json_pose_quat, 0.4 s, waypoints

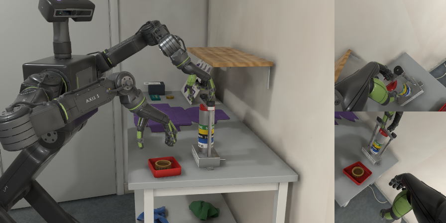R 410 -248 171, 1 0 -100, 86 52 1, 71, tips 15 4 124, 21 90 126, 4 90 125, -12 90 122, -27 90 109. L 532 18 251, 4 0 -100, -98 -19 -4, 38, tips 15 -20 124, 23 -73 125, 6 -73 125, -10 -41 66, -21 -39 59. Base. Camera 598 -1274 558, -14 95 -27, 99 15 0
{"right": {"position": [0.410, -0.248, 0.171], "rotation": [0.002, 0.491, 0.871, 0.004], "gripper": 0.071, "thumb": [0.015, 0.004, 0.124], "index": [0.021, 0.090, 0.126], "middle": [0.004, 0.090, 0.125], "ring": [-0.012, 0.090, 0.122], "little": [-0.027, 0.090, 0.109]}, "left": {"position": [0.532, 0.018, 0.251], "rotation": [0.014, -0.772, 0.636, -0.015], "gripper": 0.038, "thumb": [0.015, -0.020, 0.124], "index": [0.023, -0.073, 0.125], "middle": [0.006, -0.073, 0.125], "ring": [-0.010, -0.041, 0.066], "little": [-0.021, -0.039, 0.059]}, "base": [0.000, 0.000, 0.000]}

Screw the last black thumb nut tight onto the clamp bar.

{"right": {"ring": [-0.012, 0.091, 0.122], "little": [-0.028, 0.092, 0.109]}, "left": {"position": [0.559, -0.005, 0.252], "rotation": [0.018, -0.931, 0.365, -0.009], "gripper": 0.032, "thumb": [0.015, -0.025, 0.124], "index": [0.023, -0.069, 0.125], "middle": [0.007, -0.068, 0.125]}, "base": [0.000, 0.000, -0.001]}
